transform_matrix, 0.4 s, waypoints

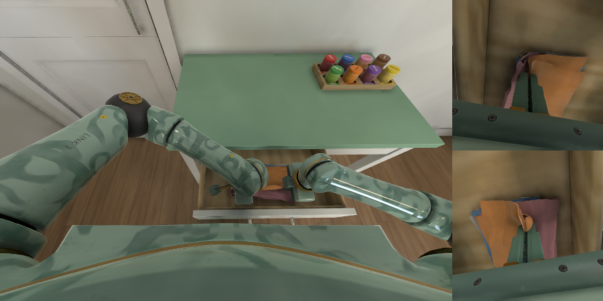R 299 -222 742, 10 0 -99, -99 -2 -10, 3. L 293 -49 740, 11 1 -99, 99 2 11, 2. Base. Head 0 62. Camera 159 0 1285, 47 0 -88, 0 -100 0
right matrix: 0.017 -0.995 0.102 0.299 -1.000 -0.018 -0.002 -0.222 0.004 -0.102 -0.995 0.742; gripper: 0.003
left matrix: -0.022 0.993 0.114 0.293 1.000 0.021 0.009 -0.049 0.007 0.114 -0.993 0.740; gripper: 0.002
base: 0.000 0.000 0.000
head: -0.001 1.081

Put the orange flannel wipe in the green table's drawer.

right matrix: 0.008 -0.995 0.104 0.298 -1.000 -0.009 -0.003 -0.222 0.004 -0.104 -0.995 0.742; gripper: 0.016
left matrix: -0.022 0.993 0.113 0.293 1.000 0.021 0.009 -0.049 0.006 0.113 -0.994 0.739; gripper: 0.000
